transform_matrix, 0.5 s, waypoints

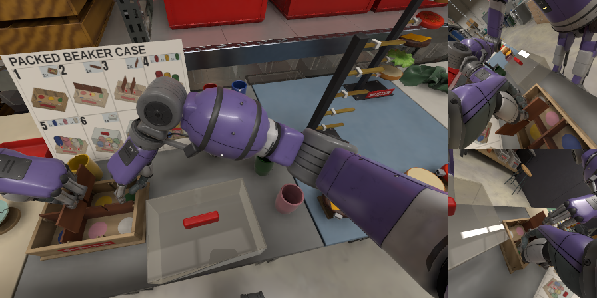R 399 136 91, 24 6 -97, -48 87 -7, 0, tips 33 78 95, 29 110 121, 5 40 64, -10 38 59. L 349 261 138, 8 5 -100, 10 99 5, 0, tips 15 -40 125, 23 -54 125, 6 -53 125, -10 -43 56. Base. Head -10 54. Camera 160 -13 498, 58 -10 -81, -17 -98 0
right matrix: -0.842 -0.483 0.240 0.399 -0.484 0.873 0.059 0.136 -0.238 -0.067 -0.969 0.091; gripper: 0.000; thumb: 0.033 0.078 0.095; index: 0.029 0.110 0.121; middle: 0.005 0.040 0.064; ring: -0.010 0.038 0.059
left matrix: -0.992 0.103 0.079 0.349 0.107 0.993 0.045 0.261 -0.074 0.053 -0.996 0.138; gripper: 0.000; thumb: 0.015 -0.040 0.125; index: 0.023 -0.054 0.125; middle: 0.006 -0.053 0.125; ring: -0.010 -0.043 0.056
base: 0.000 0.000 0.000
head: -0.176 0.943

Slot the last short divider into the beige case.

right matrix: -0.841 -0.481 0.247 0.400 -0.483 0.874 0.056 0.136 -0.243 -0.072 -0.967 0.082; thumb: 0.034 0.078 0.095; middle: 0.005 0.040 0.065
left matrix: -0.994 0.106 0.026 0.342 0.107 0.993 0.047 0.233 -0.021 0.049 -0.999 0.131; thumb: 0.016 -0.061 0.116; index: 0.021 -0.046 0.122; middle: 0.005 -0.043 0.119
